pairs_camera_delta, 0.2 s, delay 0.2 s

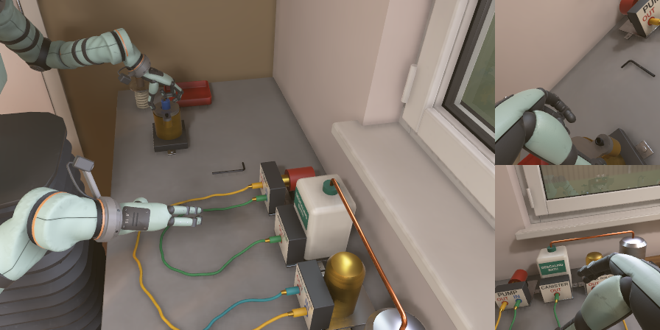R -131 75 708, 21 0 98, 97 15 -20, 81, tips 13 -10 103, 18 89 104, 3 90 105. L -229 -169 1155, -1 78 63, -95 19 -25, 32, tips 14 -6 104, 13 -65 92, 5 -36 62. Base. Camera 751, 1 -78 -63

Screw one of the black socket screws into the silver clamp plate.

R: position x=+0 y=+0 z=+0 | L: position x=-1 y=+7 z=+6 rotation rx=-0.1 ry=-4.4 rz=-3.5 grip=-15 thumb thumb_x=+1 thumb_y=-11 thumb_z=-14 index index_x=+2 index_y=+11 index_z=+0 middle middle_x=+0 middle_y=+0 middle_z=+0 | base forward=+0 left=+0 turn_left=+0.0
